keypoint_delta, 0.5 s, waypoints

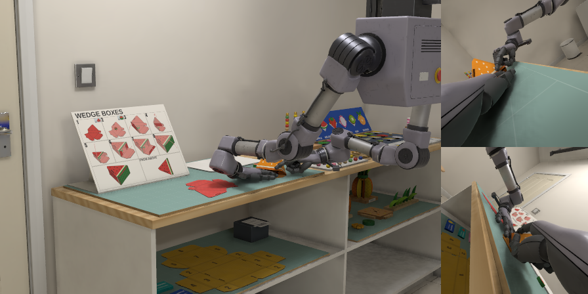R 264 487 2227, -63 76 15, -76 -58 -30, 0, tips 33 78 95, 27 114 119, 5 40 64, -11 37 59, -27 36 54. L 143 539 2140, 29 92 25, -69 39 -61, 31, tips 56 -104 74, 30 -144 95, 5 -155 100, -20 -146 95, -44 -122 85. Base. Camera 1297, 0 17 99, 100 0 0

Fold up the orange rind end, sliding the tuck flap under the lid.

R493448520526520474524524474t500500500i497468507m500500501r500500500l500500500 L503498500502499503495503497t500500500i499506507m500505505r500501504l500500501
